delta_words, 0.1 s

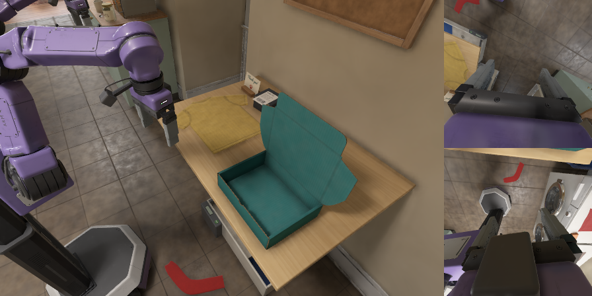R -158 414 478, 1 100 1, 73 0 -68, 94. L -608 418 1165, 1 100 1, -73 0 68, 94. Base. Camera 795, 0 71 71, 100 0 0

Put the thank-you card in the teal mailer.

R right 5 down 2 away 5 tipaway 0 L right 5 down 3 away 5 tipaway 0 B545500500
